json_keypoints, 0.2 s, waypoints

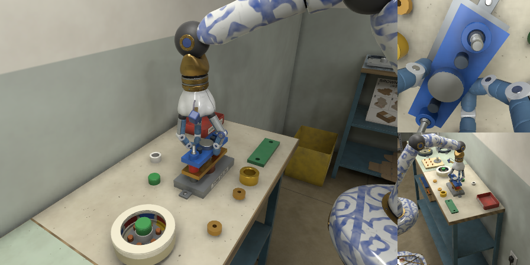R 550 112 83, -7 -1 -100, 100 -2 -7, 31, tips 0 -46 146, 6 10 141, -6 10 141. Base. Camera 252 610 431, 46 -75 -47, -86 -52 0
{"arm": {"points": [558.2, 112.7, 202.3, 524.4, 112.6, 84.4, 575.0, 111.6, 80.8], "thumb": [0.0, -46.4, 145.9], "index": [5.6, 10.2, 141.0], "middle": [-6.0, 10.4, 141.1]}, "base": [0.0, 0.0, 0.000]}

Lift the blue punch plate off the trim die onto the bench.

{"arm": {"points": [561.8, 112.4, 209.7, 531.5, 112.6, 92.1, 567.5, 111.9, 88.4], "thumb": [0.0, -2.4, 128.1], "index": [-6.4, -17.8, 125.0], "middle": [6.0, -16.6, 124.1]}, "base": [0.0, -0.1, 0.000]}
